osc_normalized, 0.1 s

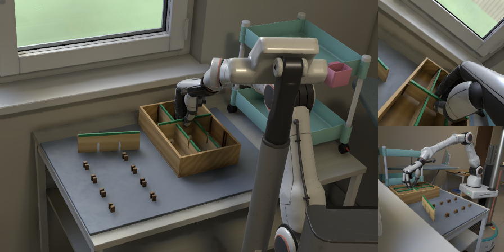R 754 221 828, 4 4 -100, 92 38 5, 0, tips 21 55 176, 33 76 178, 9 77 177, -14 60 80, -31 60 73. Base. Camera -988 450 1945, 83 -12 -54, -8 -99 9

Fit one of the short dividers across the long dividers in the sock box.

[0.003, 0.002, -0.016, 0.000, 0.000, 0.000, 1.00, 0.004, -0.030, 0.015, 0.003, 0.015, 0.006, 0.000, 0.013, 0.012, 0.000, 0.000, 0.000, 0.000, 0.000, 0.000, 0.000, 0.000, 0.000]
